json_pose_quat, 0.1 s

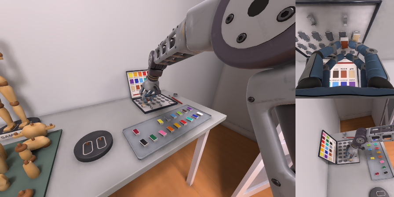R 847 405 55, 28 32 -91, -75 66 0, 15, tips 18 -16 147, 18 16 147, -18 10 145, -18 -9 145. Base. Head 18 24. Camera 300 219 303, 87 29 -40, 31 -95 0
{"arm": {"position": [0.847, 0.405, 0.055], "rotation": [0.199, -0.400, 0.890, 0.088], "gripper": 0.015, "thumb": [0.018, -0.016, 0.147], "index": [0.018, 0.016, 0.147], "middle": [-0.018, 0.010, 0.145], "ring": [-0.018, -0.009, 0.145]}, "base": [0.000, 0.000, 0.000], "head": [0.318, 0.413]}

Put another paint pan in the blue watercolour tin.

{"arm": {"position": [0.849, 0.406, 0.055], "rotation": [0.202, -0.402, 0.889, 0.088], "gripper": 0.001, "thumb": [0.018, -0.012, 0.146], "index": [0.018, 0.012, 0.146], "middle": [-0.018, 0.011, 0.146], "ring": [-0.018, -0.011, 0.146]}}
